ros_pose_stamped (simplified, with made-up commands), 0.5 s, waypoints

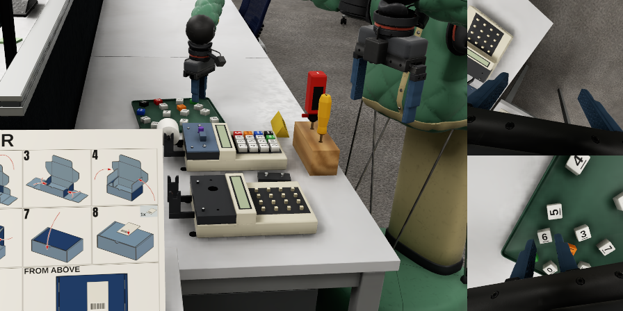R 548 -415 47, 0 0 -100, 88 47 0, 30. L 716 465 353, 0 0 -100, 0 100 0, 110. Base. Camera 1479 1145 711, -51 -74 -43, -84 55 5
right_pose: {position: {x: 0.5476, y: -0.4151, z: 0.0468}, orientation: {x: -0.514, y: -0.858, z: 0.002, w: 0.001}}
right_gripper: {position: 0.0299}
left_pose: {position: {x: 0.7155, y: 0.4654, z: 0.3533}, orientation: {x: 0.000, y: -1.000, z: -0.001, w: 0.001}}
left_gripper: {position: 0.1100}
base: {forward: 0.0000, left: 0.0000, turn_left: 0.000}

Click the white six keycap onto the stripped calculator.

right_pose: {position: {x: 0.5474, y: -0.4163, z: 0.0250}, orientation: {x: -0.525, y: -0.851, z: -0.001, w: -0.002}}
left_pose: {position: {x: 0.7154, y: 0.4655, z: 0.3543}, orientation: {x: 0.000, y: -1.000, z: -0.001, w: 0.000}}
